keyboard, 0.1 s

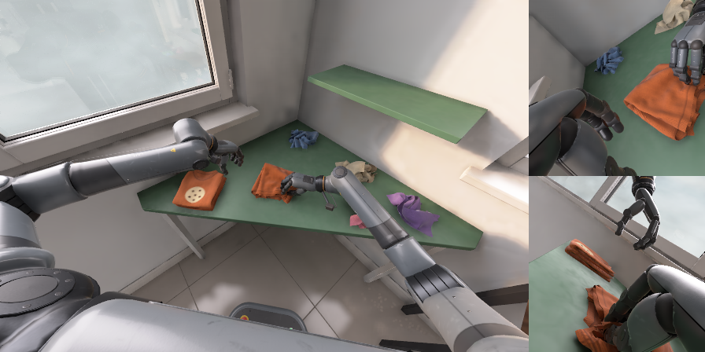R 89 599 436, -51 84 16, -80 -53 27, 1, tips 16 36 123, 24 52 125, 6 56 126, -13 51 121. L -122 478 464, 0 100 0, -62 0 -78, 46, tips 17 -16 124, 26 -78 125, 6 -79 124, -15 -78 121. Base. Head 9 49. Camera 1409, 0 75 66, 100 0 0

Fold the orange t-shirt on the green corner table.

R> d1 z15 thumb -1 -8 1 index 0 5 0 middle 0 3 0 ring 0 -2 -2
